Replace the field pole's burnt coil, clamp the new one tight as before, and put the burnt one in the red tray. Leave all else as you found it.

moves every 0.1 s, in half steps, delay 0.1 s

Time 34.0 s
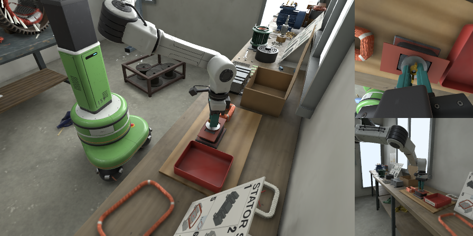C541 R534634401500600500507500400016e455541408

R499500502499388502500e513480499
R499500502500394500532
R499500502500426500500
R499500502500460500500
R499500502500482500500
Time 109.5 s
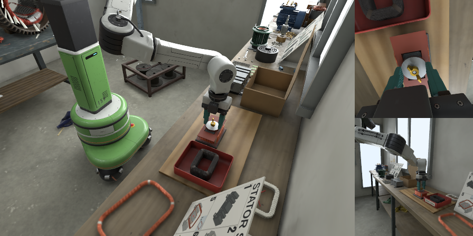C541 R534634401500600500413500548048e452551409

hold
R500500500500456500500e503486497
R500500500500412500500
R500498500500394500500e508474495
R499500502500394500500
R500498500500394500500e510476495
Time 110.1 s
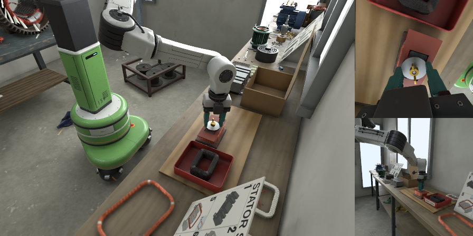C541 R534634401500600500401500490048e453547409

R499500502500394500500
R500498500500394500500
R500500500499394502500e511482498
R500500500499394502500
R500500500500394500500e510478497
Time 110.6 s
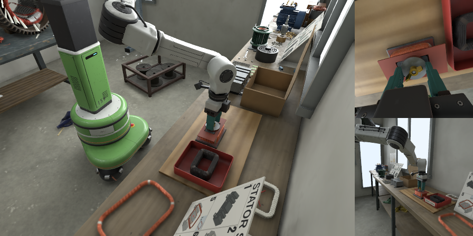C541 R534634401500600500453500412048e455542408

R498500499500394500500
R500498500500394500460
R500498500500394500460e509482499
R500500500500394500460
R500500500500394500500
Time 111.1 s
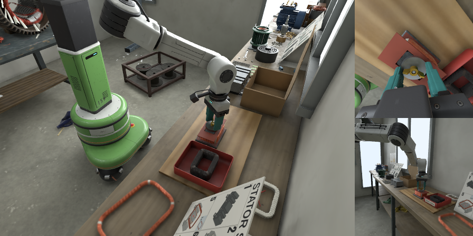C541 R534634401500600500547500412048e458537408

R499500502500400500460e504488500
R500498500500436500463
hold
hold
R500500500500504500500
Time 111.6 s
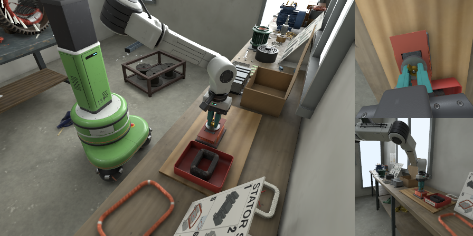C541 R534635401500600500588500452016e459535407

R500500500500524500500
R500500500500548500500
R500500500500576500500e496506500
R500500500500598500500
R500500500500608500500e491512501
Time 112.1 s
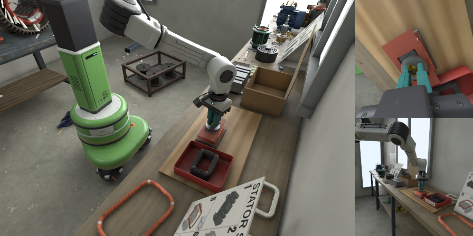C541 R534635401500600500560500420016e458536408

R500500500500610500500
R501500498500612500500e493516502
R501500498500612500500
R501500498500610500500e493516502
R501500498500610500500
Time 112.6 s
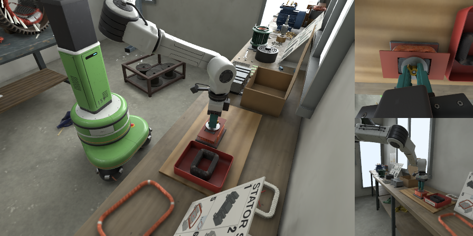C541 R534635401500600500463500407016e456540408

R501500498500610500500e495518502
R501500498500610500500
R501500498500610500500e492520503
R501500498500610500500
R499500497500610500500e494522504
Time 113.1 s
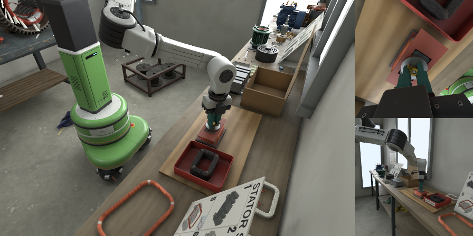C541 R534635401500600500402500482016e454545408

R499500497500606500532
R499498497500576500500
R499498497500542500500
R499498497500518500500
R500500500
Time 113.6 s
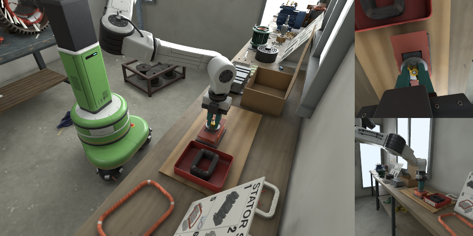C541 R534635401500600500412500548024e452551410

hold
R499500502500496500500e505494498
R500500500500476500500e503488497
R500498500500450500500
R500498500500422500500
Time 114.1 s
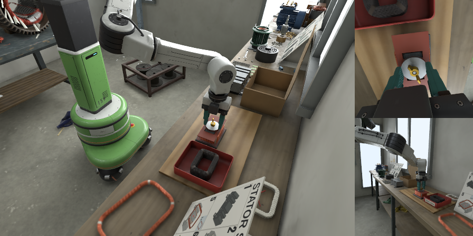C541 R534635401500600500407500538048e453550409

R499500502500400500500e508476495
R499500502500388500500
R500498500500386500500e510474495
R500498500500386500500
R500498500500388500500e510478497
